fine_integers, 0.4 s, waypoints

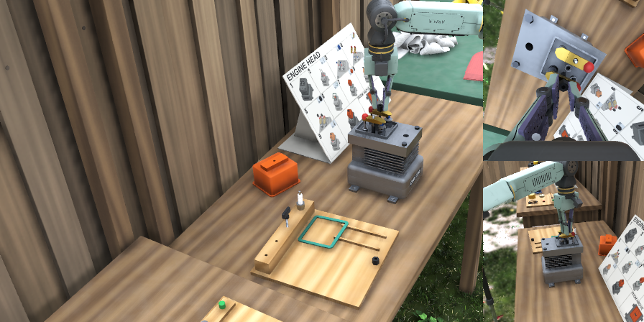R 665 34 238, 0 0 -100, 65 76 0, 14. Base. Camera -440 1065 1088, 73 -39 -56, -53 -84 -11
66472,3390,23824,10928,29434,9,1396,0,0,0

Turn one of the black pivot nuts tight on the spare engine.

66305,3352,23817,23177,21169,3,13,-3,-3,-1
